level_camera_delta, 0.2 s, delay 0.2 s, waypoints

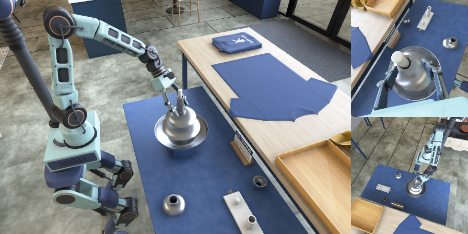R -12 716 832, 45 85 -28, -52 0 -85, 78. Base. Camera 991, -3 68 73, 100 4 0

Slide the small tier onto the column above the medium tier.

R480480510500499500499 B500500500
